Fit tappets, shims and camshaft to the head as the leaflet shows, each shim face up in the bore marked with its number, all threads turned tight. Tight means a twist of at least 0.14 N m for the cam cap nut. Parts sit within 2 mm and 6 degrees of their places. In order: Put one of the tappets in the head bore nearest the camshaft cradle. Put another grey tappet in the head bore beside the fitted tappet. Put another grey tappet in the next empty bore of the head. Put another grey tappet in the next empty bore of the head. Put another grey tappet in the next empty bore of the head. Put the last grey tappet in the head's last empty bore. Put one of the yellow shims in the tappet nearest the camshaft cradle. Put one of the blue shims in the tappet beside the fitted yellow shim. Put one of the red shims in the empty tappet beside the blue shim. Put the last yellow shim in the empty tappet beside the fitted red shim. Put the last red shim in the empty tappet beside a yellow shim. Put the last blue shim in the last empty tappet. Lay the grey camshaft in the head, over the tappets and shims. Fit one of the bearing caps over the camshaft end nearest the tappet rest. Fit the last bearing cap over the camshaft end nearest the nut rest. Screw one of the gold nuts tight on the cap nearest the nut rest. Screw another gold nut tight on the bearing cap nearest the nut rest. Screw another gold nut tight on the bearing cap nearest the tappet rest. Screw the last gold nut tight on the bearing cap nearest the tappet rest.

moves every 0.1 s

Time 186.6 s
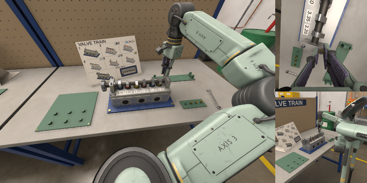C544 R542569361500600500462500593013e573537281 E493545

R500499500500523500500
R500499500500536500500e500500500
R500500501500552500500e499499501
R500500501500560500500e499499500
R501500501500561500500e500500501
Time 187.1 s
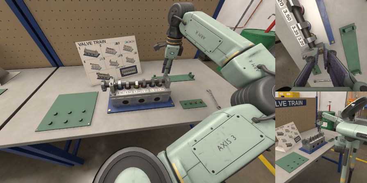C544 R542570362500600500523500597013e573537282 E493545

R501500501500562500500e500499500
R501500501500563500500e500501501
R501500500500563500500e500501501
R501500500500562500500e500501500
R501500500500562500500e500500500
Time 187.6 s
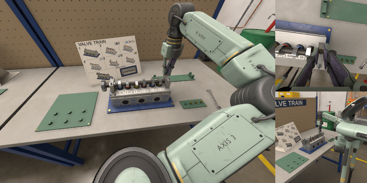C544 R542570362500600500597500525013e573537282 E493545

R501500500500562500500e500500500
R501500500500562500500e500500500
R501500500500561500500e500500499
R501500499500562500500e500500499
R501500499500562500500e501500499
